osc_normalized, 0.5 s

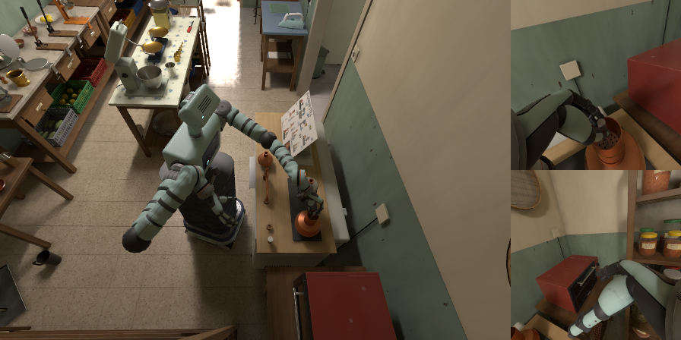R 362 -322 441, 73 30 -61, 39 -92 2, 81, tips 13 -10 103, 18 89 104, 3 90 105. L 679 -109 205, 15 -49 -86, -96 -28 -2, 13, tips 13 -25 105, 18 -51 106, 3 -50 105. Base. Camera 517 -632 1245, -15 53 -84, 95 33 4

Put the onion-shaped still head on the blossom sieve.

[0.000, -0.002, -0.001, 0.000, 0.000, 0.000, -1.00, 0.000, 0.000, 0.000, 0.000, 0.000, 0.000, 0.000, 0.000, 0.000, -0.115, 0.101, 0.309, -0.011, -0.002, -0.027, -0.25, -0.001, 0.099, -0.001, 0.000, -0.106, -0.001, 0.000, -0.119, 0.000, 0.000, 0.000, 0.000]
